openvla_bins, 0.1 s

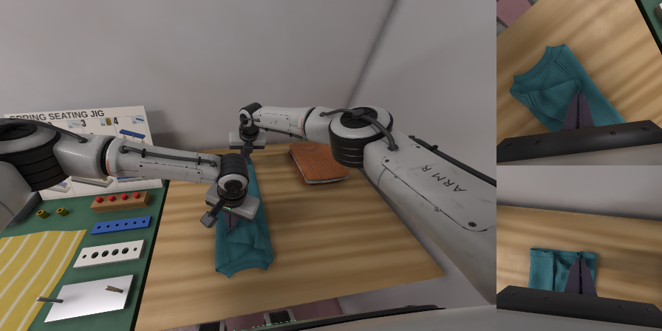R -22 -14 719, -13 54 83, 99 -2 17, 3. L -52 186 523, -8 67 74, -93 -32 19, 3. Base. Head -7 46. Camera 1287, 0 -70 -72

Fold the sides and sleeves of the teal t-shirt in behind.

126 127 127 128 128 128 31 126 127 129 128 127 129 31 128 128 128 128 128
